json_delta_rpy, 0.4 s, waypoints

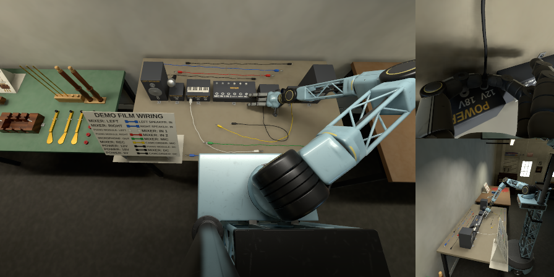R 673 -163 22, 36 37 -86, 2 92 40, 5, tips 0 -16 156, 30 95 176, 0 13 159, -30 106 171. Base. Head 0 69. Camera -4 203 1112, 36 0 -93, 0 -100 0

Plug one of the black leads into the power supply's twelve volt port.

{"arm": {"position": {"x": 1.6, "y": -0.1, "z": -0.2}, "rotation": {"roll": 0.0, "pitch": 0.2, "yaw": 0.1}, "grip": 0.05, "thumb": {"thumb_x": 0.0, "thumb_y": -2.0, "thumb_z": 0.2}, "index": {"index_x": 0.0, "index_y": 0.6, "index_z": -0.8}, "middle": {"middle_x": 0.0, "middle_y": 0.5, "middle_z": 0.3}, "ring": {"ring_x": 0.0, "ring_y": 0.1, "ring_z": -0.1}}, "base": {"forward": -0.1, "left": 0.0, "turn_left": 0.0}, "head": {"pan": 0.0, "tilt": -0.1}}
